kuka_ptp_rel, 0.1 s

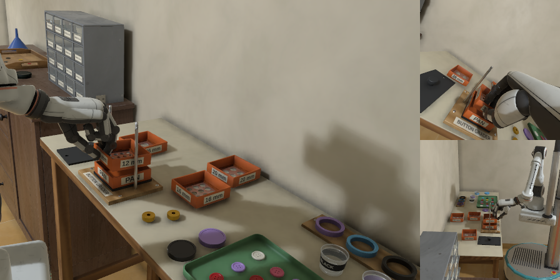R joints -82 5 133 -99 65 112, 327 435 899, 38 6 -92, 90 19 38, 0, tips 21 54 176, 33 75 178, 9 77 178, -14 60 80, -31 60 72. Torso joints 432. Base. Camera 179 -520 1331, 40 84 -38, 92 -39 9

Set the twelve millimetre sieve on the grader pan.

PTP_REL {A1 -0.07, A2 0.16, A3 -0.05, A4 -0.04, A5 0.04, A6 0.12}
GRIP(0.0)
